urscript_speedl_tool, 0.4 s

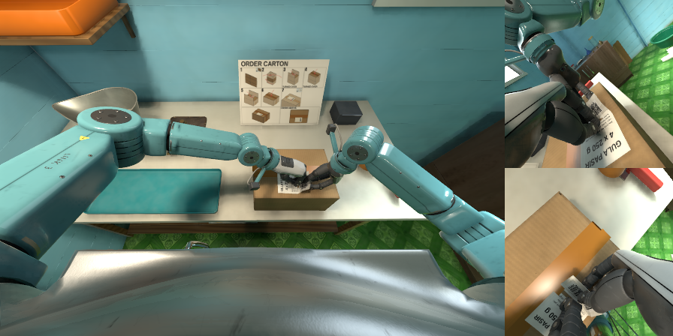R 185 508 259, -71 71 0, 71 71 0, 0, tips 16 41 124, 22 51 124, 2 50 125. L 143 512 259, 26 97 0, -97 26 0, 0, tips 15 -45 122, 22 -50 125, 4 -49 124. Base. Head 0 58. Camera 660, 0 85 53, 100 0 0

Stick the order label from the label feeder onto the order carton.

speedl(in_tool([0.002, -0.004, -0.015, 0.00, 0.00, 0.00]), a=5) # right
rq_move(255) # right
set_thumb([0.001, -0.051, 0.016]) # right
set_index([0.004, 0.030, 0.011]) # right
set_middle([-0.007, 0.028, 0.012]) # right
speedl(in_tool([0.000, 0.000, 0.000, 0.00, 0.00, 0.00]), a=5) # left
rq_move(255) # left
set_thumb([0.000, 0.006, 0.002]) # left
set_index([0.003, -0.007, 0.003]) # left
set_middle([0.000, -0.005, 0.001]) # left
set_base([0.000, 0.000, 0.000])
set_head([0.00, 0.00])
